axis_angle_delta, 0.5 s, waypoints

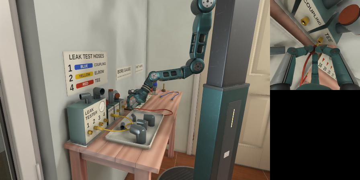R 279 359 866, 59 35 -73, 76 -56 34, 11, tips 0 -15 151, 8 5 149, -15 9 151. Base. Camera -570 802 1211, 84 -48 -24, -49 -87 1

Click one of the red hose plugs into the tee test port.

position: 0.3 0.3 0.1; rotation: -0.08 0.93 -0.35 0.6; gripper: 0.0; thumb: 0.0 0.4 -0.2; index: -0.1 0.0 -0.1; middle: 0.3 -0.4 -0.2
base: 0.0 0.0 0.0
